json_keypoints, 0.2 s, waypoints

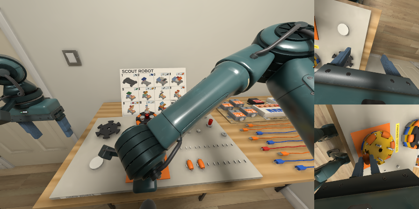R 294 12 87, 36 0 -93, 93 1 36, 19. L 386 323 158, 0 0 -100, 0 100 0, 90. Base. Head -4 32. Camera 119 -6 425, 84 -6 -53, -7 -100 0
{"right": {"points": [250.5, 12.0, 198.6, 275.6, 12.0, 79.7, 311.6, 12.4, 93.5]}, "left": {"points": [385.8, 322.6, 277.7, 385.5, 377.4, 157.7, 385.9, 267.7, 157.7]}, "base": [0.0, 0.0, 0.000], "head": [-0.069, 0.561]}

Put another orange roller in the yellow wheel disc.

{"right": {"points": [253.5, 11.8, 194.6, 282.4, 11.9, 77.1, 310.8, 12.1, 88.1]}, "left": {"points": [385.8, 322.6, 277.6, 385.5, 377.4, 157.6, 385.9, 267.8, 157.6]}, "base": [-0.2, 0.0, 0.000], "head": [-0.067, 0.564]}
